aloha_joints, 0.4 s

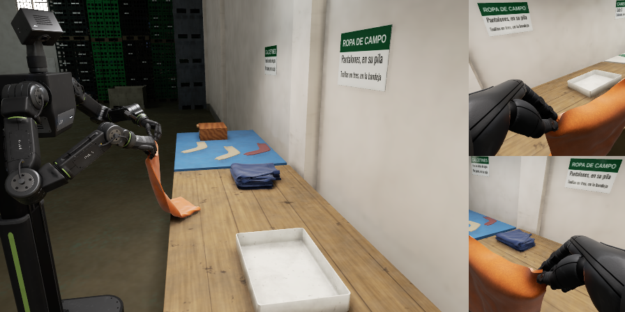R joints 4 37 -11 131 49 -59 33, 452 -124 1131, 10 59 -80, 95 17 24, 0, tips 13 36 105, 18 45 106, 2 43 107, -10 39 102, -23 39 92. L joints 16 58 -32 131 45 -42 54, 452 123 1130, 10 -58 -80, -95 17 -24, 0, tips 12 -31 105, 19 -43 106, 6 -42 106, -11 -38 103, -24 -39 92. Torso joints 902. Base. Camera 604 -1399 1470, 14 95 -28, 99 -15 -1
[0.286, 1.011, -0.553, 2.287, 0.788, -0.734, 0.942, 0.00, 0.012, -0.031, 0.105, 0.019, -0.043, 0.106, 0.006, -0.042, 0.106, -0.011, -0.038, 0.103, -0.024, -0.039, 0.092, 0.074, 0.649, -0.185, 2.289, 0.862, -1.037, 0.580, 0.00, 0.013, 0.036, 0.105, 0.018, 0.045, 0.106, 0.002, 0.043, 0.107, -0.010, 0.039, 0.102, -0.023, 0.039, 0.092, 0.902, 0.000, 0.000, 0.000]

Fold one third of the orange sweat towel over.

[0.204, 0.998, -0.569, 2.245, 0.722, -0.662, 0.925, 0.00, 0.018, -0.066, 0.086, 0.015, -0.023, 0.096, 0.004, -0.031, 0.100, -0.011, -0.039, 0.103, -0.024, -0.039, 0.092, -0.002, 0.637, -0.202, 2.243, 0.835, -0.954, 0.528, 0.00, 0.017, 0.070, 0.086, 0.016, 0.025, 0.097, 0.005, 0.030, 0.100, -0.010, 0.039, 0.102, -0.023, 0.039, 0.092, 0.902, 0.000, 0.000, 0.000]
